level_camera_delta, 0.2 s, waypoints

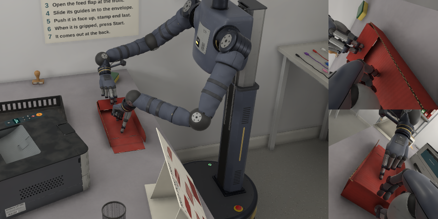R -223 1131 1968, 7 97 -23, 29 -24 -93, 16, tips 15 34 123, 23 64 125, 7 65 124, -10 41 62, -22 40 56. L -169 1163 1808, -26 96 -9, 28 -1 -96, 62, tips 11 5 125, 11 -100 125, 6 -44 72, -10 -41 64, -21 -40 58. Base. Camera 1176, 2 51 86, 100 -3 0

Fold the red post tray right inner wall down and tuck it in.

R498510498501500500496t500503499i500497499m500499500r500501500l500500500 L502518498496500496502t504502500i504500501m500500500r500500500l500500500 B500500500
